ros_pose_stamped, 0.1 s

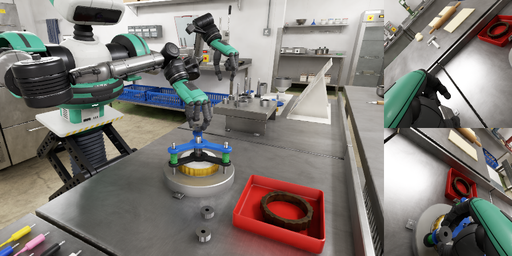R 523 50 126, 0 0 -100, 99 -10 0, 23, tips 15 27 124, 24 65 125, 7 64 125, -10 41 61, -22 41 55. L 489 282 238, 7 -1 -100, -100 6 -7, 20, tips 15 -23 124, 15 -71 126, 6 -44 74, -10 -41 66, -22 -39 59. Base. Camera 905 -506 369, -55 76 -35, 81 58 0
right_pose: {position: {x: 0.5227, y: 0.0498, z: 0.1264}, orientation: {x: -0.742, y: -0.670, z: 0.002, w: 0.001}}
right_gripper: {position: 0.0227}
right_thumb: {thumb_x: 0.0147, thumb_y: 0.0268, thumb_z: 0.1241}
right_index: {index_x: 0.0239, index_y: 0.0652, index_z: 0.1252}
right_middle: {middle_x: 0.0067, middle_y: 0.0638, middle_z: 0.1252}
right_ring: {ring_x: -0.0099, ring_y: 0.0413, ring_z: 0.0606}
right_little: {little_x: -0.0218, little_y: 0.0405, little_z: 0.0549}
left_pose: {position: {x: 0.4887, y: 0.2825, z: 0.2376}, orientation: {x: -0.684, y: 0.729, z: -0.026, w: 0.023}}
left_gripper: {position: 0.0200}
left_thumb: {thumb_x: 0.0148, thumb_y: -0.0227, thumb_z: 0.1241}
left_index: {index_x: 0.0154, index_y: -0.0714, index_z: 0.1257}
left_middle: {middle_x: 0.0063, middle_y: -0.0438, middle_z: 0.0741}
left_ring: {ring_x: -0.0100, ring_y: -0.0405, ring_z: 0.0656}
left_little: {little_x: -0.0217, little_y: -0.0394, little_z: 0.0592}
base: {forward: 0.0000, left: 0.0000, turn_left: 0.000}

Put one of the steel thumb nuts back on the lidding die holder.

right_pose: {position: {x: 0.5225, y: 0.0507, z: 0.1259}, orientation: {x: -0.742, y: -0.670, z: 0.002, w: 0.001}}
right_gripper: {position: 0.0226}
right_thumb: {thumb_x: 0.0137, thumb_y: 0.0267, thumb_z: 0.1241}
right_index: {index_x: 0.0239, index_y: 0.0662, index_z: 0.1252}
right_middle: {middle_x: 0.0067, middle_y: 0.0647, middle_z: 0.1251}
right_ring: {ring_x: -0.0100, ring_y: 0.0414, ring_z: 0.0605}
right_little: {little_x: -0.0215, little_y: 0.0406, little_z: 0.0548}
left_pose: {position: {x: 0.4890, y: 0.2828, z: 0.2374}, orientation: {x: -0.684, y: 0.729, z: -0.026, w: 0.023}}
left_gripper: {position: 0.0195}
left_thumb: {thumb_x: 0.0150, thumb_y: -0.0235, thumb_z: 0.1243}
left_index: {index_x: 0.0145, index_y: -0.0718, index_z: 0.1256}
left_middle: {middle_x: 0.0063, middle_y: -0.0440, middle_z: 0.0743}
left_ring: {ring_x: -0.0101, ring_y: -0.0405, ring_z: 0.0657}
left_little: {little_x: -0.0214, little_y: -0.0393, little_z: 0.0586}
base: {forward: 0.0000, left: 0.0001, turn_left: 0.000}
